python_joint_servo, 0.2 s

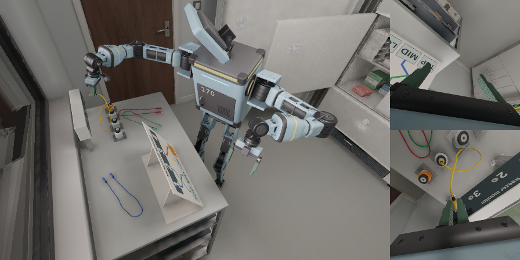R joints 112 75 -88 77 -97 85 -120, 498 -608 203, 24 -12 -96, 83 54 14, 11. L joints 119 75 -96 127 -102 78 -127, 441 339 199, 42 -1 -91, 1 100 -1, 110. Torso joints 488. Base. Camera 1050 454 1031, -59 -36 -73, -56 83 5
right.servo_j([1.955, 1.305, -1.544, 1.342, -1.699, 1.492, -2.102])
right.gripper.move(0.011)
left.servo_j([2.071, 1.304, -1.681, 2.216, -1.784, 1.363, -2.208])
left.gripper.move(0.110)
torso.move(0.488)
base.move(0.000, 0.000, 0.000)

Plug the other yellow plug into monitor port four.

right.servo_j([1.944, 1.390, -1.536, 1.380, -1.729, 1.443, -2.421])
right.gripper.move(0.000)
